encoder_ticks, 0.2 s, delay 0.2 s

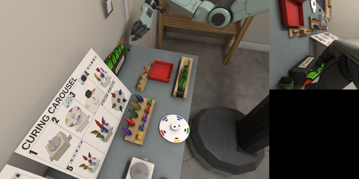R joints 18 45 58 57 -96 -136, 791 -28 130, 64 29 -71, -39 92 3, 20, tips 19 29 149, 20 83 150, 8 52 90, -13 48 79. Torso joints 705. Base. Camera 507 693 669, 24 -55 -80, -94 -32 -6
2253,2563,2708,2698,955,504,20,19,29,149,20,83,150,8,52,90,-13,48,79,705,0,0,2048

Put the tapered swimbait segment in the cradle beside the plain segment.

2253,2565,2714,2699,951,510,20,19,29,149,19,83,150,8,53,90,-13,49,79,664,0,0,2048
